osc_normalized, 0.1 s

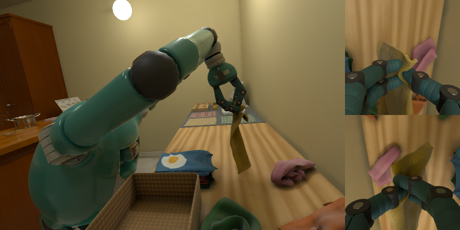R 556 -5 1044, 34 1 -94, -94 -1 -34, 0, tips 0 -1 144, 12 -4 144, -12 12 146. L 555 155 1042, 34 0 -94, 94 0 34, 0, tips 0 8 145, 12 -8 145, -12 -7 144. Base. Camera 506 -627 1156, -25 95 -18, 96 23 -12

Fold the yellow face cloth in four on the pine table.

[0.000, 0.000, 0.000, 0.000, 0.000, 0.000, 1.00, 0.000, 0.000, 0.000, 0.000, 0.000, 0.000, 0.000, 0.000, 0.000, 0.000, 0.000, 0.000, 0.000, 0.000, 0.000, 1.00, 0.000, 0.000, 0.000, 0.000, 0.000, 0.000, 0.000, 0.000, 0.000, 0.000, 0.029, 0.000]
